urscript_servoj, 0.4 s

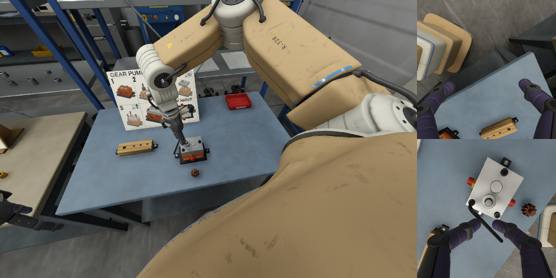R joints 110 14 -124 94 -63 15 -7, 417 -191 144, 2 -5 -100, -100 10 -3, 16, tips 0 -17 146, 0 16 147. L joints 114 29 -116 102 -71 17 12, 402 236 191, 1 -2 -100, 86 50 0, 97, tips 0 57 146, 0 -56 146. Torso joints 597. Base. Head -41 52. Camera 74 -49 599, 46 -41 -79, -66 -75 0
servoj([1.9262, 0.2502, -2.1627, 1.6450, -1.0939, 0.2637, -0.1140]) # right
rq_move(222) # right
set_thumb([0.000, -0.017, 0.146]) # right
set_index([0.000, 0.016, 0.147]) # right
servoj([1.9875, 0.5063, -2.0215, 1.7859, -1.2339, 0.2910, 0.2094]) # left
rq_move(60) # left
set_thumb([0.000, 0.057, 0.146]) # left
set_index([0.000, -0.056, 0.146]) # left
set_torso([0.597])
set_base([0.000, 0.000, 0.0000])
set_head([-0.7204, 0.9099])

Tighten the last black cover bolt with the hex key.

servoj([1.9439, 0.2345, -2.2258, 1.5877, -1.0562, 0.2737, -0.7800]) # right
servoj([1.9896, 0.5067, -2.0207, 1.7861, -1.2352, 0.2933, 0.2092]) # left
set_torso([0.596])
set_base([0.000, 0.000, 0.0003])
set_head([-0.7192, 0.9098])
